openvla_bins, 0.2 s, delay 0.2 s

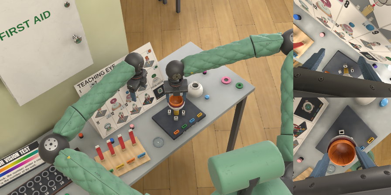R 145 8 1612, 8 62 78, 100 -8 -4, 68. L -38 -27 1606, 8 62 78, 46 -72 52, 87. Base. Camera 1418, -8 -62 -78

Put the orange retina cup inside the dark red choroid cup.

128 128 128 128 128 128 185 128 128 128 128 128 128 202 128 128 128
